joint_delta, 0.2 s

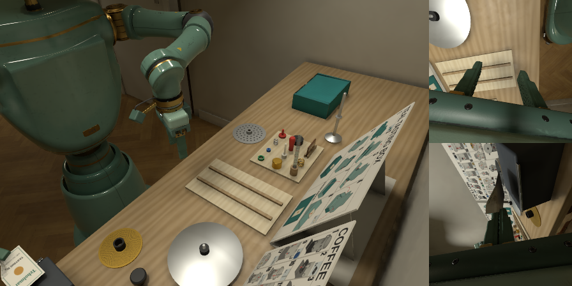R joints 63 91 -104 117 -92 -42 -86, 450 -359 122, 86 47 -19, -21 0 -98, 0. L joints 105 20 -92 86 126 -107 -9, 551 70 202, 3 -1 -100, -94 33 -3, 60. Torso joints 240. Base. Camera 1023 -255 666, -55 54 -63, 73 68 -6

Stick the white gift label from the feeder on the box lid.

R493535499576542505430499 L500499500499500500500500 B500500500
